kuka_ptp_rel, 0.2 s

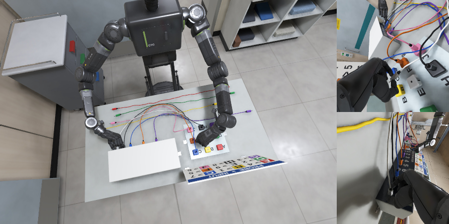R joints 28 53 -34 70 -57 40 35, 573 -382 46, 84 0 -54, 0 100 0, 13, tips 15 27 124, 15 67 126, 6 44 74, -10 40 66, -21 39 60. L joints 59 17 -37 46 72 -69 -85, 647 153 75, 32 2 -95, -7 100 0, 4, tips 18 -33 106, 18 -59 108, 6 -44 67, -10 -41 60, -21 -40 54. Torso joints 351. Base. Camera 770 -48 1003, -36 3 -93, 19 98 -5

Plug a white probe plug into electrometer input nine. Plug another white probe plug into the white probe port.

R: GRIP(13.2)
L: PTP_REL {A1 -0.76, A2 2.57, A3 0.28, A4 7.03, A5 -0.31, A6 -2.51, A7 4.63}
L: GRIP(0.3)
